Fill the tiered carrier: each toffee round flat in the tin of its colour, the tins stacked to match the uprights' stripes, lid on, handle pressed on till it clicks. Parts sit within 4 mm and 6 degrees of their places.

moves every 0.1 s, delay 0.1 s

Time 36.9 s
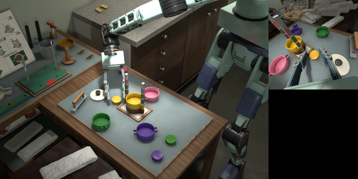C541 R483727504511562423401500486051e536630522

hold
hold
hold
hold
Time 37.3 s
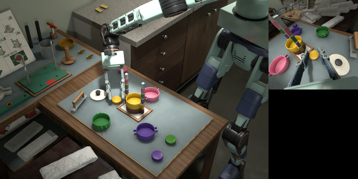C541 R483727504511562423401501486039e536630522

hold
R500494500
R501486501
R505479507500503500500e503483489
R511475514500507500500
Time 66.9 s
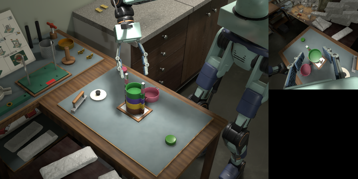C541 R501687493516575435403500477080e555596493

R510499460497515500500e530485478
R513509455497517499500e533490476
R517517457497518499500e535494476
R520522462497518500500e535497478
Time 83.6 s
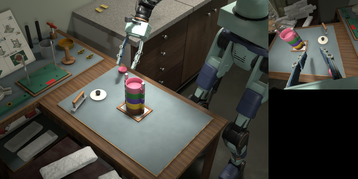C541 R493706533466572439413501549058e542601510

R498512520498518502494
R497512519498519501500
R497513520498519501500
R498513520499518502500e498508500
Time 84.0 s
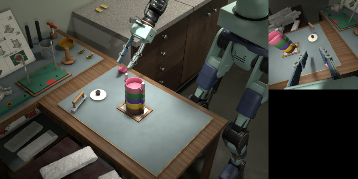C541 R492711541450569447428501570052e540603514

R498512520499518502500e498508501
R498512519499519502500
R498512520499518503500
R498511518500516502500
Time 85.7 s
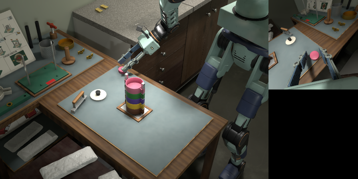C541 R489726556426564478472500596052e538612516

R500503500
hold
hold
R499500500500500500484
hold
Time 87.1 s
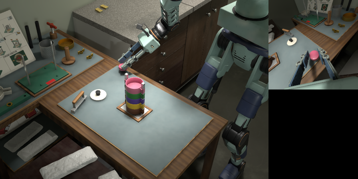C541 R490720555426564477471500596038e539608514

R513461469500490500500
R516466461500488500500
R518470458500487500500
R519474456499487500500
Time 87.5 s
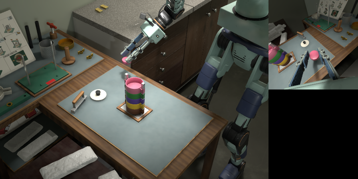C541 R495703542430564468458500591038e547592507

R519477455499486500500
R519478453500486501500
R517480453500486501500
R513482450499486500500
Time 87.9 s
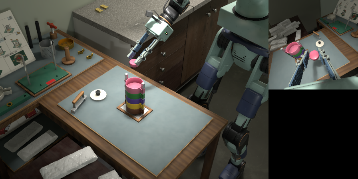C541 R504692523438564454440499580038e558580499

R509486451499488500500
R501491456500491500500
R495497465500494500500
R493501477499496500500
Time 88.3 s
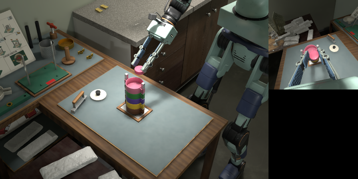C541 R507686502447564444427499569038e570571493

R494502488
R496502495500500500500
hold
hold
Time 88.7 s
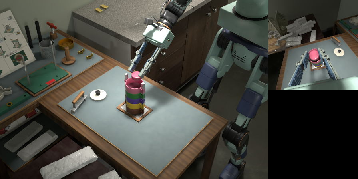C541 R505687495449563442425500566038e572572492

hold
R498506498
R496512495
R495517494
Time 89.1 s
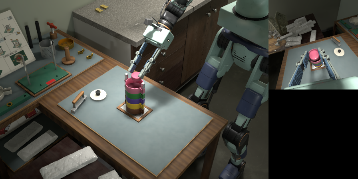C541 R504688494449563442425500566038e571573491

R496519496
R497514497
R499509499
R500505500
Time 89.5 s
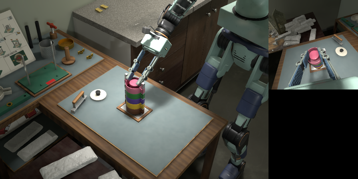C541 R503695492449563442425500566038e568579489

R500502500500500500503
hold
hold
hold
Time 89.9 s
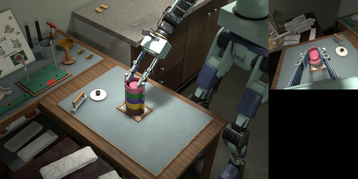C541 R503696492449563442425500566041e567581489

hold
hold
R500500500500500500497
hold
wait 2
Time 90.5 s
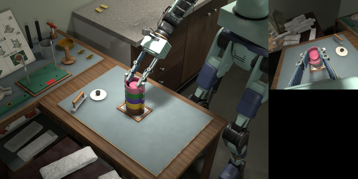C541 R503696492449563442425500566038e567581489

R501496500
R501490501
R503482504
R508475510
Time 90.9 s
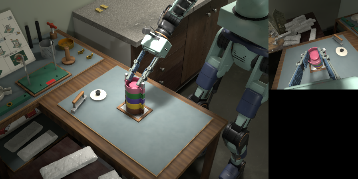C541 R503694492449563442425500566038e568579489

R510476515500501499500
R505482517501502499500
R493489518502506499500
R479494519502510498500
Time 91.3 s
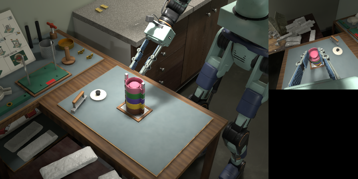C541 R506685498448564444426500568038e572569493

R467499520503513496500
R458503520504516495500
R454507518504517495500
R453512518503517495500
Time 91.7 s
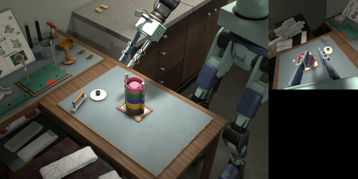C541 R493684507442569457440500580038e571567496

R458522515503515496500
R463533511502512497500
R470542506502509498500
R478547504501507498500
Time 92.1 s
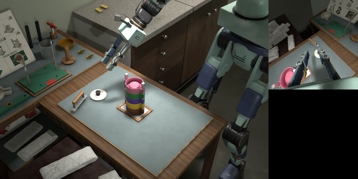C541 R474693513440575472459501591038e563576496

R485547501
R490543500500502500500
R494534499
R497522499
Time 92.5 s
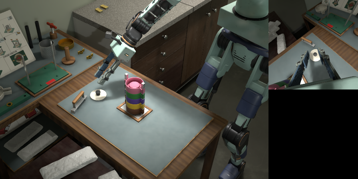C541 R466713514440576477465501594038e555593495

R499512499
R500507499
hold
hold
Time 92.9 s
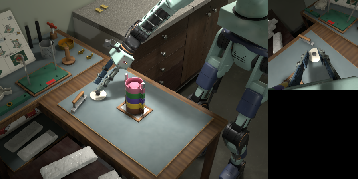C541 R465720514439576477465501594038e553599494

hold
R499505499
R498511499
R497515499
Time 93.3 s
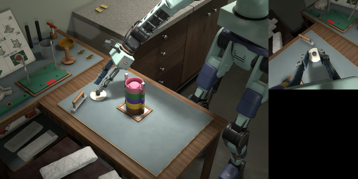C541 R465721513439576477465501594038e553600494

R497516499
R498512499
R498508500501501500474
R499504500
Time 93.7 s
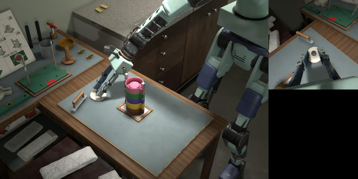C541 R464727513439576477465501594038e552606494

R500502499500500500500
hold
hold
hold
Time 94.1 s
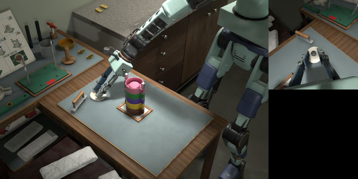C541 R464728513439576478466500594030e552607494

hold
hold
hold
R500493500500500500490
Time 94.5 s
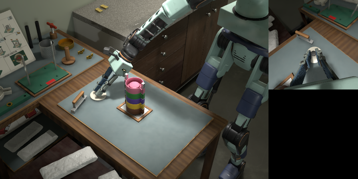C541 R464728513439576478466500594020e552607494

R500485500
R501474500
R502464499
R505456497
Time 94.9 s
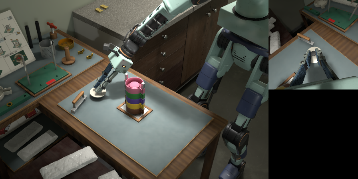C541 R464722513439576478466500594020e553601494

R508452496
R512452494
R517455490
R524458487
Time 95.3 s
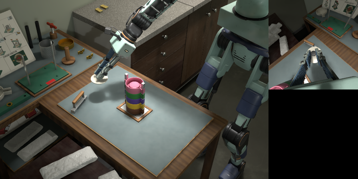C541 R467702511439576478466500594020e560583495

R530464483
R535472481
R538478479
R541489477
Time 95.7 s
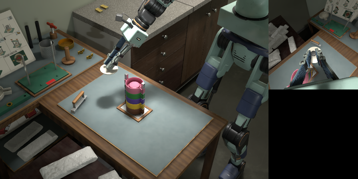C541 R480685504439576478466500594020e575565494

R542497477
R536503480
R527505485
R517505490
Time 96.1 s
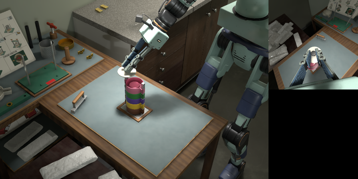C541 R497682495439576478466500594020e591560489

R510503494
R505502497
R503501499
hold
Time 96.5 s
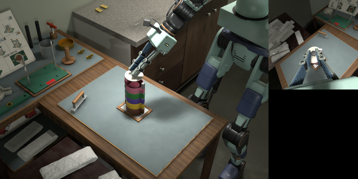C541 R502684492439576478466500594020e596561487

hold
hold
R500506500
R500513500
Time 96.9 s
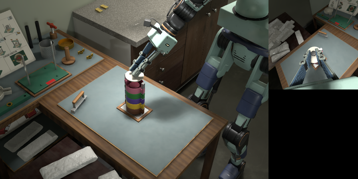C541 R503684492439576478466500594020e596561487

R500516500
R500515500
R500512500
R500509500
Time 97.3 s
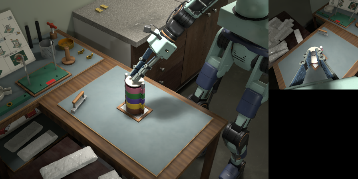C541 R503691492439576478466500594020e594567482

R500505500
R500502500500500500514
hold
hold
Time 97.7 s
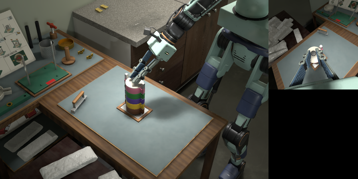C541 R503693492439576478466500594028e594570481

hold
hold
hold
R502493501
R503487502
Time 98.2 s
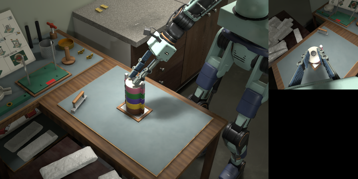C541 R503693492439576478466500594034e593570481

R497484502500503500500
R488486503500507500508
R476492503500511500500
R465498503500515501524
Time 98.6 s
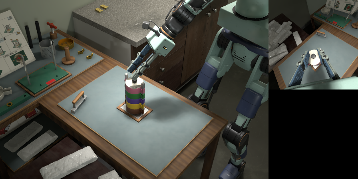C541 R500686493438576482472500596039e595564484

R457504502500518501500
R454508501500519501530
R453510502500519501500
R452512502500518501529
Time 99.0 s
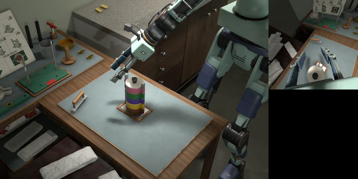C541 R481689493435576500499500600073e587569484

R451515502500518501500
R451519502500518501500
R453525503500517501500
R458530503500514501500
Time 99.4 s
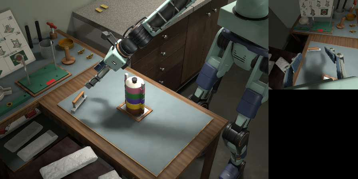C541 R460696494437575518527499596096e571581486

R469532503499510501500
R479531503499506501500
R488523502
R495514501500500501500
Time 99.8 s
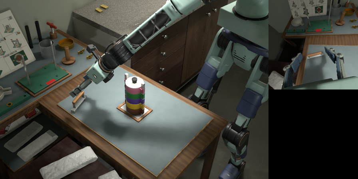C541 R448709496440575527540500591096e558599489

R499506500
R499503500
hold
hold
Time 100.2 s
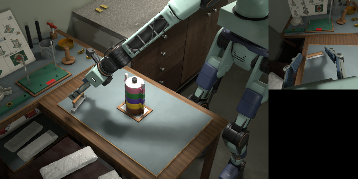C541 R447712496439575527540500592096e557604489

hold
R499505500
R498512500
R497520502
R495524502
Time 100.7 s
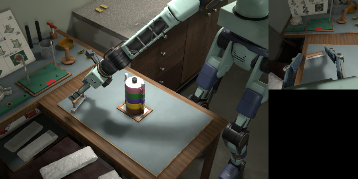C541 R447715496439575527540500592096e556606489

R495525502
R496522501
R498515501
R499508501500500500468
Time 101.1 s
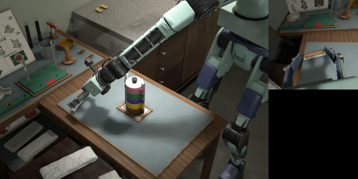C541 R445725497439575527540500591096e554616491

R499503501
R499501500
R500501500
hold
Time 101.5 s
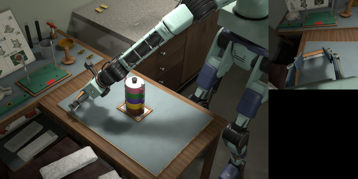C541 R444727497439575527540500591077e553618492

hold
hold
hold
R500494500
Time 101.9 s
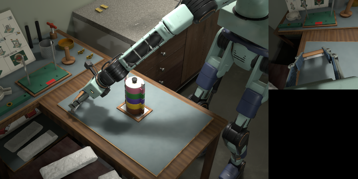C541 R444727497439575527540500591076e553618491

R502485500500498500500
R508471499500494500500
R516463498500489500500
R522462497500485500500
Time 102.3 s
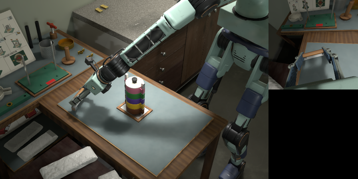C541 R446721497438575524536500593076e555610490

R526466497500483500500
R528470497501482499500
R528472497501482499500e518462502
R528474498501481500500e516464506
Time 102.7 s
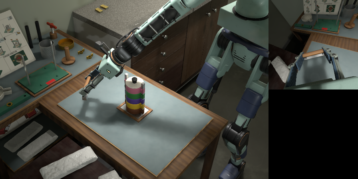C541 R456705496434574507511500599076e565590487

R528476498500481500500e514467508
R527477497500482499500
R528478496500482499500
R528479497500481500500
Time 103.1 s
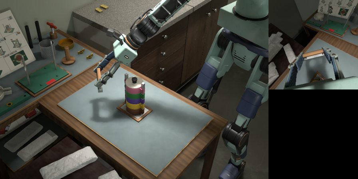C541 R469694494434574488483500598076e572575489

R529481497500481500500
R529484497501481499500
R530486497501481500500
R531490497500481500500
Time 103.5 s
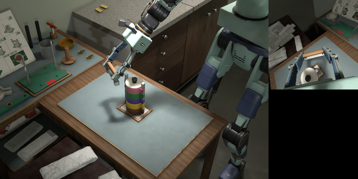C541 R482685493440574470455500589076e576564495

R532494496500481499500
R529498497500483499500
R524502498500486500500
R517504499500490500500
